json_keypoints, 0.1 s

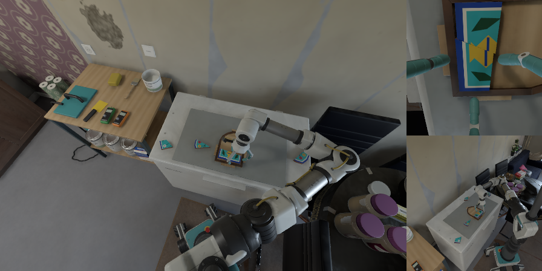R 338 -355 48, -1 0 -100, 26 -97 0, 78, tips 0 -46 200, 39 22 200, -39 23 199. Base. Camera 124 -41 931, 42 -22 -88, -47 -88 0
{"arm": {"points": [339.1, -355.0, 167.9, 325.8, -307.3, 48.2, 351.0, -401.9, 47.7], "thumb": [0.0, -45.5, 199.6], "index": [39.1, 22.3, 199.8], "middle": [-39.3, 23.0, 199.4]}, "base": [0.0, 0.0, 0.000]}

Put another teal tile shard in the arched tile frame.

{"arm": {"points": [351.2, -327.3, 192.9, 341.6, -278.9, 70.6, 378.9, -382.1, 76.1], "thumb": [0.0, -51.1, 199.5], "index": [44.4, 25.6, 199.7], "middle": [-44.7, 26.0, 199.3]}, "base": [-0.1, -0.1, 0.000]}
